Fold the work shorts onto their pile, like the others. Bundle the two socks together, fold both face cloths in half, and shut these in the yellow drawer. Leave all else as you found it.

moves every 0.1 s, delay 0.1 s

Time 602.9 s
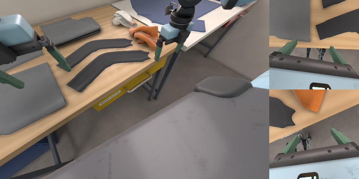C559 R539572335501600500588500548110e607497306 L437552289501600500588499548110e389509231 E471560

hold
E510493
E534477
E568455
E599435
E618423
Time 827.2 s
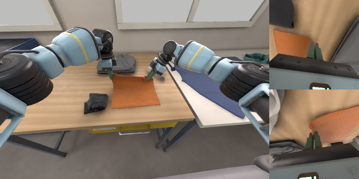C545 R522596366450587495509500400005e584547300 L464591361500600499491501600003e436536290 E494546

R501510512500500497500 L497512513
R502507508500500498500 L498507509
R502504504 L498503504
L499501501
R502500501500500499500
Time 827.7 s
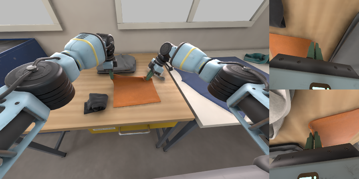C545 R521599370452588496509500400005e577548301 L464595365500600499491501600003e446540290 E494546

hold
hold
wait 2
R501502503502500497500 L499502503502500501500e490502501
R500503505503500495500 L499504505503500501500e489503501
R500503506503501495500 L499505506503500501500e494503500
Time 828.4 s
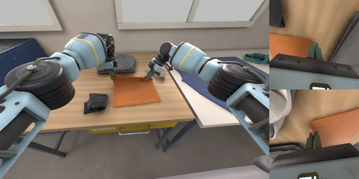C545 R521598370454589497509501400005e577547301 L464594365500600501491499600003e445539290 E494546

R499500506504501495500e495494500 L500502507504500500500e498500499
R499503505504500495500 L501505506504501500500e497501499
R499501506504500495500 L500504506504500501500e498502500
R499505503 L500506503502500501500
hold
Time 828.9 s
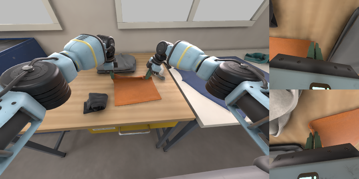C545 R521599373463593503508506401005e574546302 L464596368499600507491493599003e443540290 E494546

hold
hold
R500500500501500500530 L500499501501500500532
hold
L500500500500500500500
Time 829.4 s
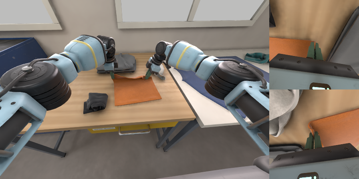C545 R521599373463593504508507401016e574546302 L464596368499600508491492599016e442540290 E494546

hold
hold
hold
hold
R503496501 L498496500
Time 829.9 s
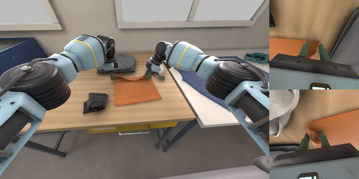C545 R521599373463593504508507401035e574546302 L464597368499600508491492599035e443540290 E494546

R506490503499501500500 L495492500
R508484504 L492488501
R509480504 L490485501
R512478503 L489482501
R512477501500499500503 L490482500499500500503
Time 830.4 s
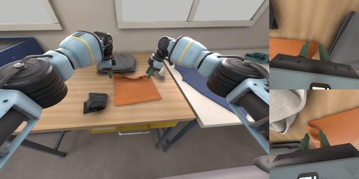C545 R524593375463593503507506400035e574543302 L461592369499600508491492599035e441538290 E494546

R512479499500497498500 L492484499499502500500
R512482496500495496503 L494485497499505500500
R511483493500494495500 L494486494498507500500
R511484489501493494503 L493486490498507500504
R511484486501493493500 L494487487498507500500
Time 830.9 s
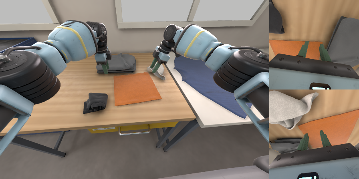C545 R530582373467595501514506401039e577537301 L457583367500600506498494600038e438533290 E494546

R510484482500493493500e517484494 L493487484498507500503
R509485479500492494500 L494489480498508500500
R509487475500492494505 L494489477498508500500
R508488472501493493500 L494491473498507500500
R508488470501493494500 L494491471498507500504
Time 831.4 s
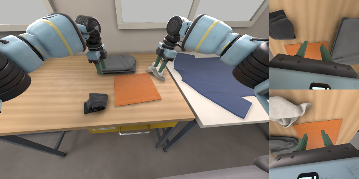C545 R536575363479598499529505404047e587531299 L453577358500600503512497599045e421529287 E494546

R506490469500493494500 L494493471498507500500
R505492470500493495503 L496493473498507500500
R504494475500495496500e514491492 L497495478498505500500
R503497482499497497500 L498497484498503500500e489497494
R501498490499498498500 L499499492
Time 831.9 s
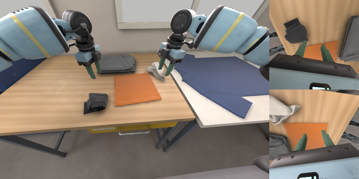C545 R540569346491600499541503409050e599525293 L450571343500600501525499597049e405525281 E494546

R500498497
hold
L500501500
hold
R500500501500497500500 L501500500
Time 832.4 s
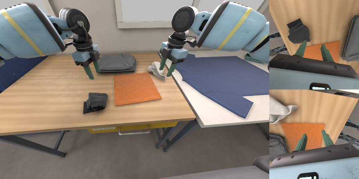C545 R540568345492600499542502409050e599524293 L450571342500600500525500597049e405524281 E494546

R499501502500493500500 L501500501500500500503
R499501503501489500500 L502500502500499500500
R499500503501486500503 L503501502500498500500
R498500503501484500500 L504501502500497500500
R498501504501482500500 L504501502500497500500
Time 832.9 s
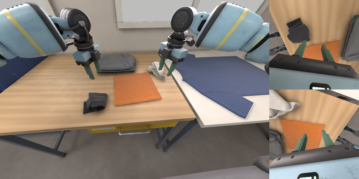C545 R539568346492600498558503419053e597525294 L451571342500600500523500597052e406524281 E494546

R498502505501481500500 L504501502500498500500
R498502504501482499500 L504502502500498500503
R499502504501482499500 L504502502500497500500
R498502504501482500500 L504502502500497500500
R498502504501482500503e495500502 L504502502500498500500
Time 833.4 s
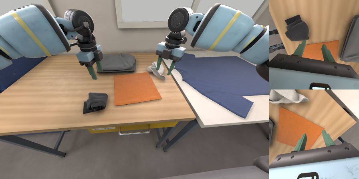C545 R538569348493600497582504444053e595527295 L454572343500600500518500598055e409525282 E494546

R498502504501482499500e494499502 L504503502500498500500
R498503503501482499500e495501502 L504503502501497500500
R498504503501482500500 L505504502500497500503
R498504504501482500500 L505503502500498500500
R498504504501482499500 L505504502500498500500
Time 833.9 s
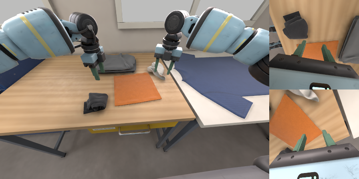C545 R537571350494600497597505475056e592529297 L456574345500600500514500599058e411526284 E494546

R498504504501481499500 L504504502500497500500
R498504503501482500503 L504504502500497500500
R498505503501482500500 L505504502501498500500
R498505503501482500500e495500502 L506505502500498500500
R497505503501482499500e494499502 L505505502500498500500
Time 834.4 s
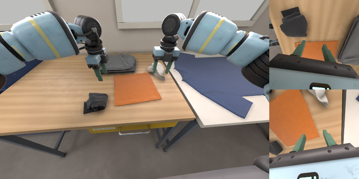C545 R536574352496600497599504510059e589530298 L459576346500600500509500600058e413527285 E494546

R498504504501482499500e494500502 L505505502500497500503
R498505504501482500500 L505505502500497500500
R497505503501482500503 L505505502500498500500
R497506503501481500500 L505506502500498500500
R497506503501481499500 L505506502500497500500
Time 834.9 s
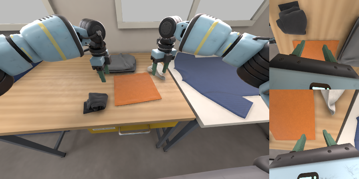C545 R535576354498600497590503543062e587531299 L461579347500600500505500600061e416528286 E494546

R498507503501482499500 L505506503501497500500
R497507503501482500500 L505506503501498500500
R497507503501482500500 L505507502500498500503
R497507503501482499503 L506507502500497500500
R497507503501482499500e497500500 L506507502500497500500
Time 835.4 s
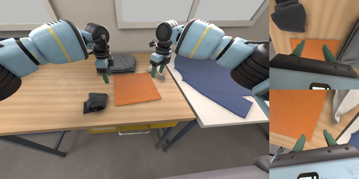C545 R533580356499600499570502572062e585534299 L464583348500600500500500600064e419530287 E494546

R498507503501482500500 L505507502500498500500
R498507503501482500500 L505507502500498500500
R497508503500482500500 L506507502500497500500
R497509502500482500500 L506509502500497500500
R497511502500482499500 L505511502500497500500
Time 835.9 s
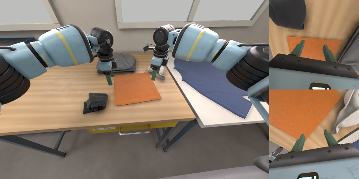C545 R532584357499600499541501591065e583535300 L468586349500600500494500600064e422532288 E494546

R496514502501482499500 L506513503500497500500
R496516502500482500500 L506514503500497500500
R497519502500482500500 L507516502500497500500
R497520503500482500500 L506518502500497500500
R496520502500482500500e497507500 L506517502500497500500
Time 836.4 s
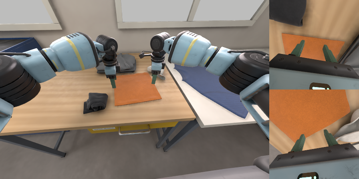C545 R530593358500600500508500600065e580541301 L471594350500600500489500599064e426537289 E494546

R496517502501484500500 L506516502501497499500
R498513501500488500500 L504513502
R499509500500492500500 L502508501500499500500
R499505500500496500500 L502504501
hold
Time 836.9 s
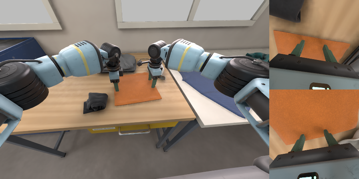C545 R528600359500600500485500599065e579543301 L473601351500600500485500599064e428540289 E494546

hold
hold
R500501500 L500501500
R501502500 L500503500
R500503500 L500504500
R500504500 L500504500
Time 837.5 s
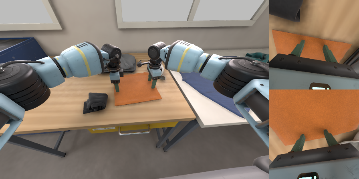C545 R528601359500600500484500599065e579543301 L473602351500600500485500599064e428540289 E494546

R500504500 L500503500
R500504500 L500503500
R500504500 L500504500
R500504500 L500504500
L500504500
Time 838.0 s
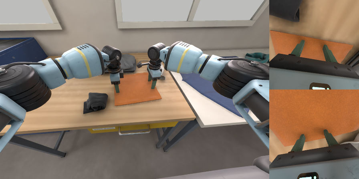C545 R528602359500600500484500599065e579544301 L473604351500600500485500599064e428541290 E494546

L500505500
R500505500
L500504500
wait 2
R500499501
R500497501
R500498502
R500498503
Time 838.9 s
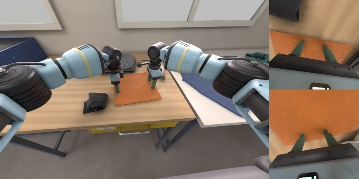C545 R528601359500600500484500599065e579544301 L473604351500600500485500599064e428541290 E494546

R499498505
R499500506
R499503504
R500506501
hold
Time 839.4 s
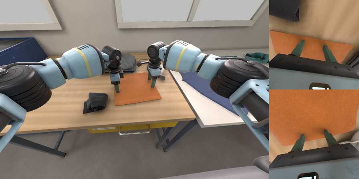C545 R528602361500600500484500599065e577544302 L473604351500600500485500599064e428541290 E494546

hold
hold
R500502501
R500503501
R500504500
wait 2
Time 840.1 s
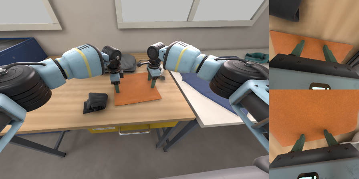C545 R528602361500600500484500599065e576544302 L473604351500600500485500599064e428541290 E494546

R500504500
L500505500
hold
R500505500 L500504500
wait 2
R500504500500499500490 L500505500500499500490
hold
L500504500500500500500
R500505501
R500505501500500500490 L500504501500500500490
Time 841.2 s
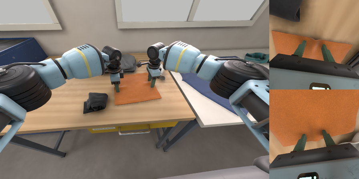C545 R528602361500600500484500599055e577544302 L473604351500600500484500599054e428541290 E494546

hold
R501504501500500500497 L500505501
hold
R500505501500500500490 L499505500500500500490
R500505501500500500490
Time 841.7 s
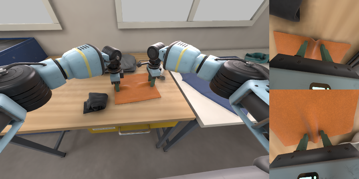C545 R528602362500600500484500599033e577544302 L473604351500600500484500599034e428541290 E494546

L499504501
hold
R501505500500500500490 L500505501500500501490
R500504500500500500490
hold
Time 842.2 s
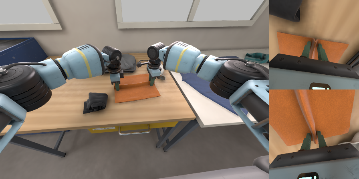C545 R528602361499600500484500599023e577544302 L473604351500600500484500599025e428541290 E494546

R500505501
R500505501500500500490 L499504501500500500490
R500505501500500500490 L500504501500500500490
R500504501499500500490 L500504501500500500493
R500504501499500500493 L499505500500500500493
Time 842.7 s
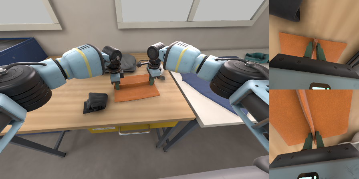C545 R528602362500600500484500599013e576544302 L473604351500600500484500599007e428541290 E494546

R500505500500500500494
L499504500
hold
hold
R501505500499500500490
L499505501
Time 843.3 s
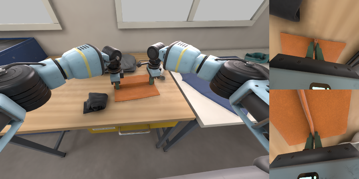C545 R528602361500600500484500599005e577545302 L473604351500600500484500599007e428541290 E494546

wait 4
L499504500
hold
hold
L499505500
R500504501
hold
R501505500
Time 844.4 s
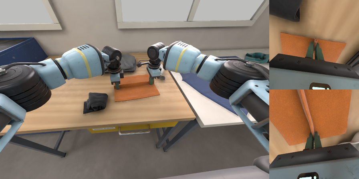C545 R528602362499600500484500599005e576545302 L473604351500600500484500599007e428541290 E494546

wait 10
L499504500
hold
L499505501
hold
hold
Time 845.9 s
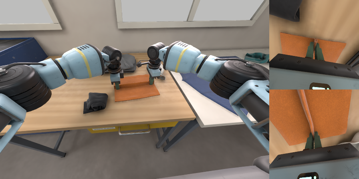C545 R528602361499600500484500599005e577545302 L473604351500600500484500599007e428541290 E494546

hold
hold
hold
hold
L499504500
hold
L499505501
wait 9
L499504500
hold
hold
R500500500500501499500 L499500501
R500495500501501499500 L499495501501500500500
R500488500502501500500 L499488501502501500500
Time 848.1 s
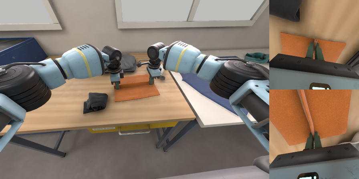C545 R528602361500600500484500599005e577544302 L473604351500600500484500599007e428541290 E494546

R500481500502501500500 L499481502502501501500
R499477500502501500500 L499477503503500501500
R498476501503501500500 L499476504504501500500
R498474503505502501500 L497474505505502500500
R498472505507502501500 L497473507507502501500
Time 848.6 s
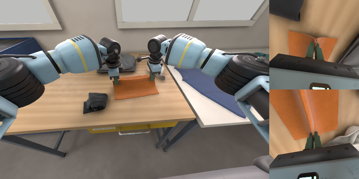C545 R528592361500600505486495599005e579540301 L473594352499600505486495599007e426536289 E494546

R499472506508502501500e507484497 L498472509508502502500
R498472508509502501500e504483498 L498473511509502501495
R497477510509502501500 L498477513509502501500
R497483511509503501500 L497482515509502501500
R497490513510502501500 L498490516509501501500
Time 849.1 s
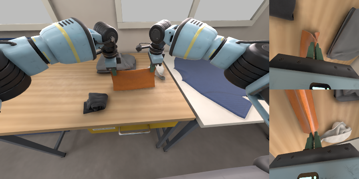C545 R527578365499598519490481598005e581532300 L471579358498598520490480597004e424528288 E494546

R497495516511500502500 L497495519510501501500
R497498519512500502500 L497498522511501501500
R498499523512500501500 L497498525512500501500
R497499525511500501500 L497498527512500501500
R497498524510500501500 L497498527511500501500
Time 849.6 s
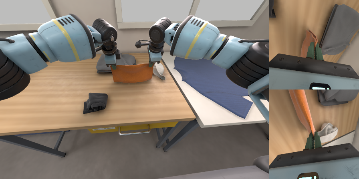C545 R525575376497592540492460591005e581533300 L470576370496592540491460591004e425528288 E494546

R498498520508500500500 L498499522508500501500
R499499514506500500500 L499499515506500501500
R499500508504500500500 L499499508
hold
R500500500
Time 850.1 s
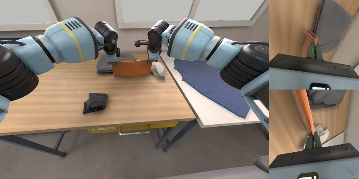C545 R524574384497587549492450587005e578534301 L469576379495587549492451587004e428529288 E494546

L500501500501500500500
hold
L500500500
hold
hold
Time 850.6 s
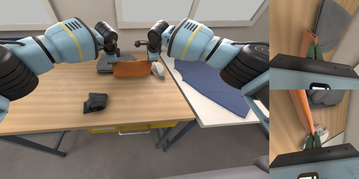C545 R524574384497587549492450587005e579534301 L469576379495587549492450586004e428529288 E494546

hold
hold
hold
hold
hold
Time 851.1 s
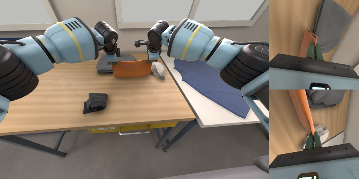C545 R524574384497587549492450587005e579534301 L469576379495587549492450586004e428529288 E494546

R500503499502500501500e504498500 L500503499502500500500
R500506498504499501500 L500506498504501500500
R500508497507499501500 L500509497507501501500
R500511495508500501500 L500511495508500501500
R500512493509500502500 L501513493509500500500
